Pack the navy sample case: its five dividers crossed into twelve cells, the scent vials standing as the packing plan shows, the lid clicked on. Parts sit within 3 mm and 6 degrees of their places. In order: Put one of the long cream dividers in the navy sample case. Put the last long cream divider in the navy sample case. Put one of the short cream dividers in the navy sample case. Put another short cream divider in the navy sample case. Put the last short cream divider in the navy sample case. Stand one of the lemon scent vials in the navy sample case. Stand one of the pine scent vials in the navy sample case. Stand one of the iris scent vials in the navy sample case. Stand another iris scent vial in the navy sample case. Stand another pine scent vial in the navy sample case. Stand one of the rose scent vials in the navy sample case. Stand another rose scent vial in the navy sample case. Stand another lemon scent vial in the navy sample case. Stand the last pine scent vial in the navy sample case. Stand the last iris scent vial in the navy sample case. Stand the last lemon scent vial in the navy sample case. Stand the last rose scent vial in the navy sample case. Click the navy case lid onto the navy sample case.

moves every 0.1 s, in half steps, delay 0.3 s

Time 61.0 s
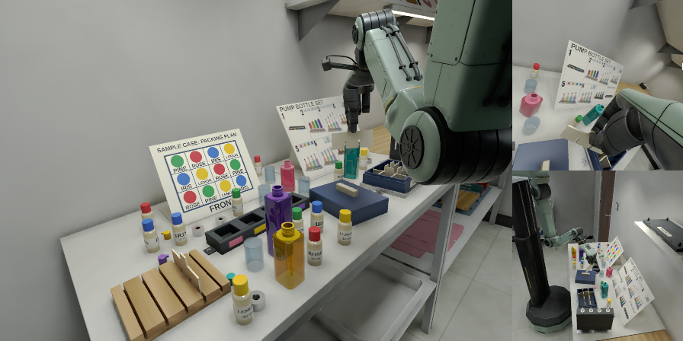C519 R571539444504600503529496596000t520547648i523564650m508554576r487552567e561525337

R570512533501538496500
R570514533501538496500
R570518533501538496500
R570524533501538496500
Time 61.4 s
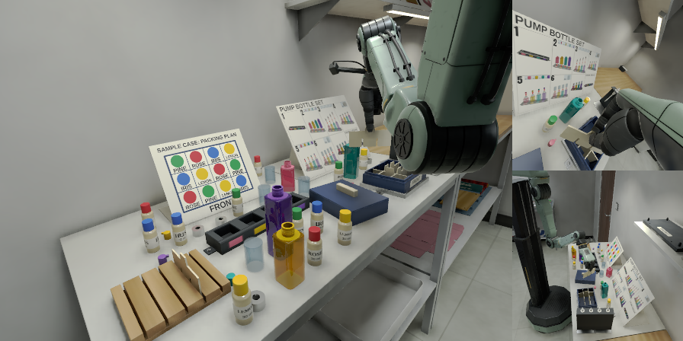C519 R587541451507600502555494583000t520547648i523564650m508554576r487552567e562524345

R570532531501538496500
R560542528501532496500
R549552523501526496500
R527556513501514496500
